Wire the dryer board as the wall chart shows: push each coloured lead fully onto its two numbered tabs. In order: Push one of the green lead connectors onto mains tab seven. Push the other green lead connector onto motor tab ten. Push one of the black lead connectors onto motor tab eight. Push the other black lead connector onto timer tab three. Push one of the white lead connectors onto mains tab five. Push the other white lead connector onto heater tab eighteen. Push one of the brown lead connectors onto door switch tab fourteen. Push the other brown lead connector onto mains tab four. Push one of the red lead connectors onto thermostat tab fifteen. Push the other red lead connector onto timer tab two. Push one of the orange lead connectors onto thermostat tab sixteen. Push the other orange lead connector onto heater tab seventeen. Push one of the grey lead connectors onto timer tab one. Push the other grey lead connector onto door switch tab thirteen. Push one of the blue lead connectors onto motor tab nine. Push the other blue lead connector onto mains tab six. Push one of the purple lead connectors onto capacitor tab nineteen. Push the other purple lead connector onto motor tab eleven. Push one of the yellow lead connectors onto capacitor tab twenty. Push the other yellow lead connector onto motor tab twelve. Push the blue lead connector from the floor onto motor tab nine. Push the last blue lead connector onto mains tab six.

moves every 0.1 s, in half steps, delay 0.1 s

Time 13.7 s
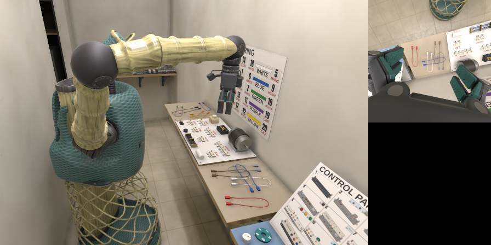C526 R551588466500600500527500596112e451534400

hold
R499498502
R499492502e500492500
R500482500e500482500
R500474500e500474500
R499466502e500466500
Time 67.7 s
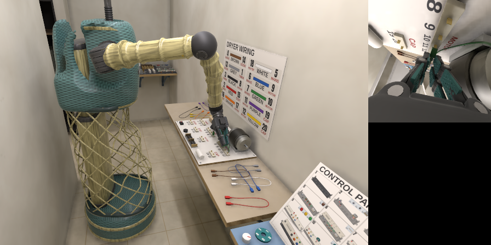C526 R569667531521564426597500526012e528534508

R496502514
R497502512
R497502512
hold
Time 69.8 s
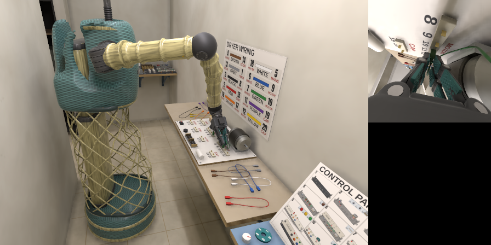C526 R568669534520563425597499526011e529536510

R502498501
hold
hold
R502498501
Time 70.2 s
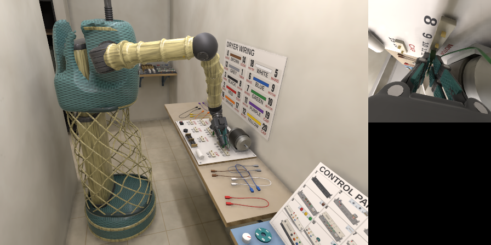C526 R569669534520564426597500526011e529536510

hold
R499498502
hold
R499496502
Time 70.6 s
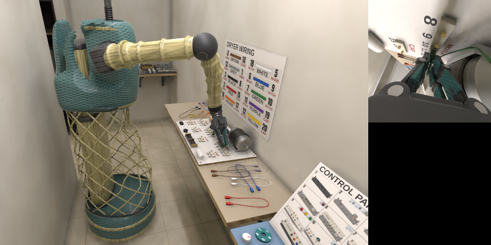C526 R569669534520564426597500526011e529536510

R499496502502500501500
hold
hold
R499498502
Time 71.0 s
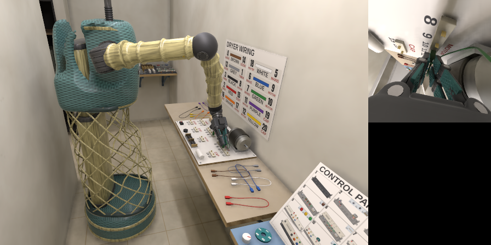C526 R569669534520565426597500526011e529536509

hold
hold
hold
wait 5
R500500500500500500515
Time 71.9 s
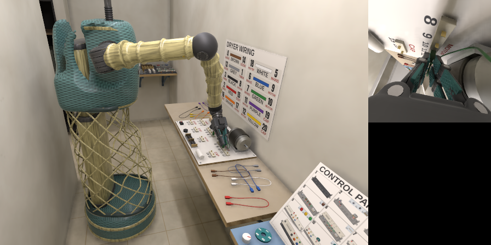C526 R569669534520565426597500526011e529536509

hold
hold
hold
R498494506
R496482515
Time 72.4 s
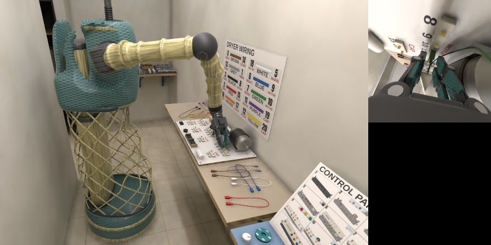C526 R569669534520565426597500526026e529536509

R491464531504500502500
R485444550514500504500
R483434556531500509500
R487434546552500516500e443440404
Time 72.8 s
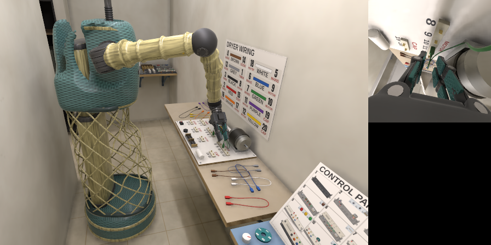C526 R567662540519568429597500526026e528530509

R487438545568502518500e428460373
R482446562573508518500
R480458587564516514500
R476478616543522507500
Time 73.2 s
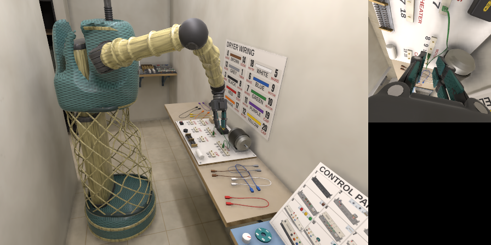C526 R563649552509593466597500524026e515522487

R473496634523528503500
R470506642510530502500
R470510635506532502500
R469510633504532500500
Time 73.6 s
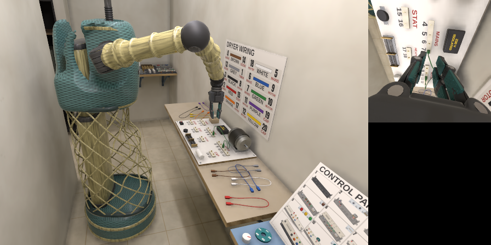C526 R558646579501599484600499505026e519524494

R470510635504532500500
R469510637504530500500e539520602
R470510635504530500500
R468510634504532500500
